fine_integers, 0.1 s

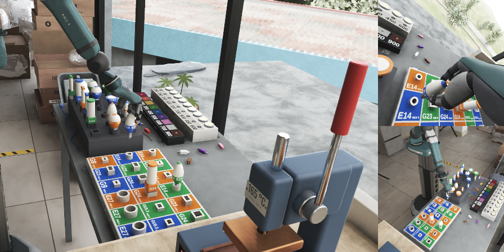R 329 587 194, 0 0 -100, 44 90 0, 16, tips 15 25 124, 15 68 125, 7 45 62. Base. Camera 1548 176 787, -80 43 -42, 43 90 10
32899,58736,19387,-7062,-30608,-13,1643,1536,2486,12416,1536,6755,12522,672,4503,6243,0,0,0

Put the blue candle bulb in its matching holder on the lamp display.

33013,58692,15748,-7084,-30642,-93,167,1630,3622,12135,1607,5661,12239,672,4504,6282,2,0,1
